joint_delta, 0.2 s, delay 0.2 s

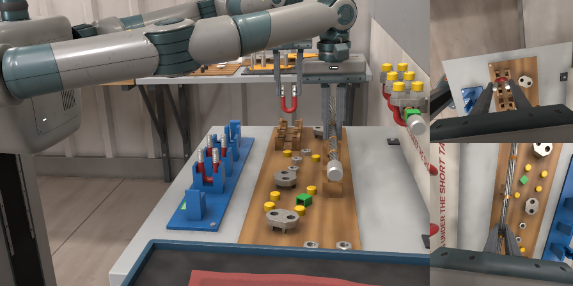R joints 96 -12 -84 24 -92 97 -57, 778 50 99, 0 0 -100, -100 -6 0, 16. L joints 101 49 -90 91 -83 97 -45, 646 346 126, 0 -1 -100, 100 6 0, 46. Torso joints 613. Camera 818 -1006 447, -27 91 -33, 96 26 -6

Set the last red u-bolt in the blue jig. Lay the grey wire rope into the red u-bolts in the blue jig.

R509494500487501507494484 L530457507631547498676490
